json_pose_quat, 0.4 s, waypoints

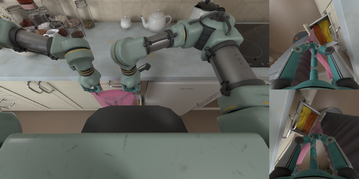R 352 9 937, 0 -9 -100, -100 0 0, 0, tips 0 -2 147, 2 7 146, -9 1 145. L 352 206 936, 0 11 -99, 100 0 0, 0, tips 0 3 147, 7 -3 147, -7 -4 146. Base. Head 0 60. Camera 93 1 1387, 50 0 -87, 0 -100 0
{"right": {"position": [0.352, 0.009, 0.937], "rotation": [0.031, 0.707, -0.706, 0.031], "gripper": 0.000, "thumb": [0.000, -0.002, 0.147], "index": [0.002, 0.007, 0.146], "middle": [-0.009, 0.001, 0.145]}, "left": {"position": [0.352, 0.206, 0.936], "rotation": [0.040, -0.706, -0.706, -0.040], "gripper": 0.000, "thumb": [0.000, 0.003, 0.147], "index": [0.007, -0.003, 0.147], "middle": [-0.007, -0.004, 0.146]}, "base": [0.000, 0.000, 0.000], "head": [-0.002, 1.046]}

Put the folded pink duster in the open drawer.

{"right": {"position": [0.347, 0.009, 0.873], "rotation": [0.027, 0.707, -0.706, 0.030], "gripper": 0.053, "thumb": [0.000, 0.032, 0.118], "index": [-0.033, -0.019, 0.105], "middle": [0.028, -0.016, 0.110]}, "left": {"position": [0.346, 0.207, 0.872], "rotation": [0.032, -0.707, -0.706, -0.030], "gripper": 0.053, "thumb": [0.000, -0.030, 0.119], "index": [-0.033, 0.018, 0.105], "middle": [0.032, 0.019, 0.106]}}
